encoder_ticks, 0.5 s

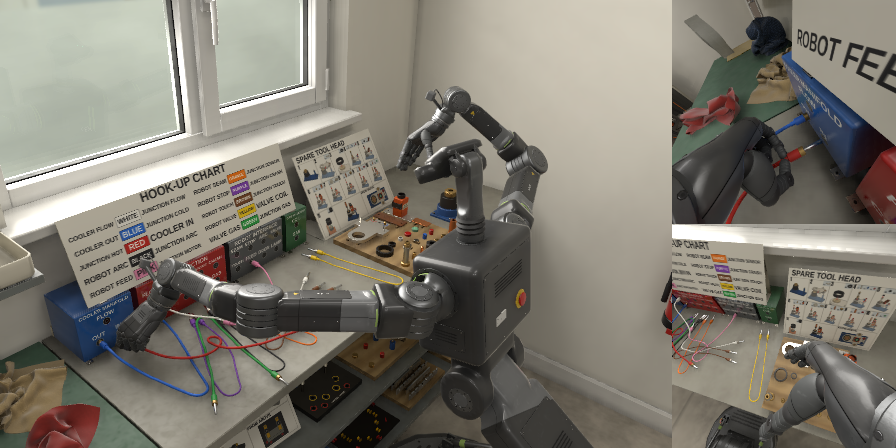R joints 143 72 -88 101 -58 95 -121, 396 -280 331, -27 55 -79, 94 -3 -34, 96, tips 15 -12 123, 21 106 124, 4 106 125, -13 107 122, -28 104 102. L joints 109 51 -112 58 -117 74 -71, 645 560 27, 24 0 -97, 0 -100 0, 0, tips 18 -37 107, 19 -53 109, 7 -45 62, -10 -44 56, -22 -42 51. Torso joints 168. Base. Camera -436 1108 974, 56 -68 -47, -77 -64 2
3681,2863,1046,3197,1388,3132,670,96,15,-12,123,21,106,124,4,106,125,-13,107,122,-28,104,102,3290,2625,773,2710,719,2893,1241,0,18,-37,107,19,-53,109,7,-45,62,-10,-44,56,-22,-42,51,168,0,0,2048

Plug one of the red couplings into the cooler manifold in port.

3681,2863,1046,3197,1388,3133,670,96,15,-12,123,21,106,124,4,106,125,-13,107,122,-28,104,102,3276,2589,780,2646,732,2880,1216,0,20,-51,98,22,-39,100,7,-45,62,-10,-44,56,-22,-42,51,168,0,0,2048
